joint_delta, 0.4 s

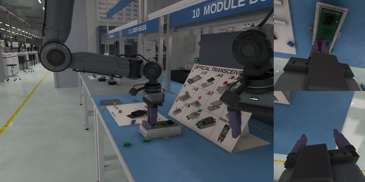R joints -28 35 -6 130 -63 -70 88, 258 -260 146, 26 -3 -97, 3 -100 4, 94. L joints -15 8 -13 103 -33 -85 29, 307 160 50, 1 1 -100, -31 -95 -1, 13. Torso joints 610. Base. Camera -209 -427 341, 58 78 -21, 80 -60 0

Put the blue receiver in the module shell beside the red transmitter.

L495490510514497486497515 B500500500
